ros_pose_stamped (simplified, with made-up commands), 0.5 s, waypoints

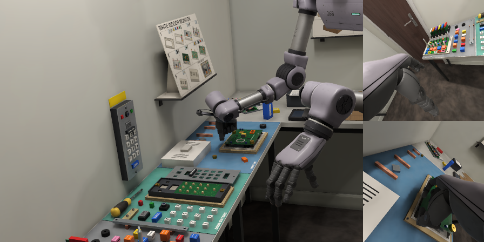R 370 -404 47, 0 0 -100, -67 -74 0, 14, tips 15 26 108, 23 67 109, 5 43 74, -11 40 66, -27 38 59. L 593 425 223, 0 0 -100, -100 0 0, 96, tips 15 12 123, 26 -105 124, 5 -106 125, -16 -106 122, -40 -102 103. Base. Camera 1113 1197 706, -31 -90 -30, -93 36 -11
right_pose: {position: {x: 0.3700, y: -0.4037, z: 0.0467}, orientation: {x: -0.932, y: 0.361, z: 0.001, w: 0.000}}
right_gripper: {position: 0.0141}
right_thumb: {thumb_x: 0.0152, thumb_y: 0.0261, thumb_z: 0.1081}
right_index: {index_x: 0.0227, index_y: 0.0670, index_z: 0.1094}
right_middle: {middle_x: 0.0050, middle_y: 0.0434, middle_z: 0.0739}
right_ring: {ring_x: -0.0113, ring_y: 0.0400, ring_z: 0.0661}
right_little: {little_x: -0.0271, little_y: 0.0377, little_z: 0.0592}
left_pose: {position: {x: 0.5927, y: 0.4245, z: 0.2232}, orientation: {x: -0.707, y: 0.707, z: 0.000, w: 0.001}}
left_gripper: {position: 0.0960}
left_thumb: {thumb_x: 0.0150, thumb_y: 0.0120, thumb_z: 0.1231}
left_index: {index_x: 0.0259, index_y: -0.1054, index_z: 0.1244}
left_middle: {middle_x: 0.0050, middle_y: -0.1062, middle_z: 0.1253}
left_ring: {ring_x: -0.0161, ring_y: -0.1064, ring_z: 0.1217}
left_little: {little_x: -0.0397, little_y: -0.1020, little_z: 0.1032}
base: {forward: 0.0000, left: 0.0000, turn_left: 0.000}

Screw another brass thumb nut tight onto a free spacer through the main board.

right_pose: {position: {x: 0.4456, y: -0.3420, z: 0.0289}, orientation: {x: -0.948, y: 0.317, z: -0.002, w: 0.002}}
right_gripper: {position: 0.0137}
right_thumb: {thumb_x: 0.0146, thumb_y: 0.0264, thumb_z: 0.1081}
right_index: {index_x: 0.0228, index_y: 0.0667, index_z: 0.1092}
right_middle: {middle_x: 0.0050, middle_y: 0.0434, middle_z: 0.0731}
right_ring: {ring_x: -0.0113, ring_y: 0.0400, ring_z: 0.0662}
right_little: {little_x: -0.0273, little_y: 0.0376, little_z: 0.0593}
left_pose: {position: {x: 0.5926, y: 0.4246, z: 0.2231}, orientation: {x: -0.707, y: 0.707, z: 0.000, w: 0.000}}
